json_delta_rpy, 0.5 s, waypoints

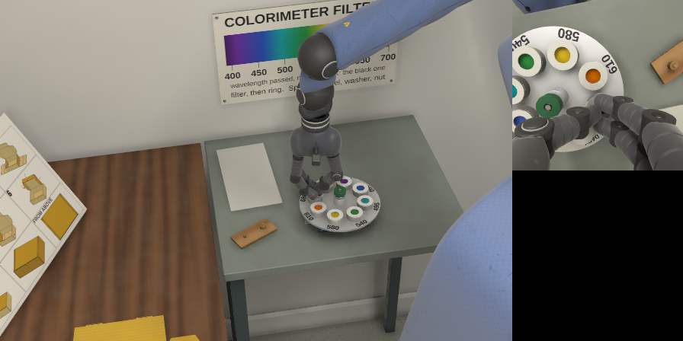R 676 -4 80, 0 0 -100, 56 83 0, 0, tips 0 -7 175, 15 5 177, -15 5 177. Camera -438 681 1226, 69 -33 -64, -47 -88 -5

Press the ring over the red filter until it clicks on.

{"arm": {"position": {"x": 0.2, "y": 0.1, "z": 25.8}, "rotation": {"roll": 0.0, "pitch": 0.1, "yaw": 0.0}, "grip": 0.11, "thumb": {"thumb_x": 0.0, "thumb_y": -18.7, "thumb_z": 1.7}, "index": {"index_x": 0.0, "index_y": 19.1, "index_z": 1.7}, "middle": {"middle_x": 0.0, "middle_y": 19.1, "middle_z": 1.7}}}
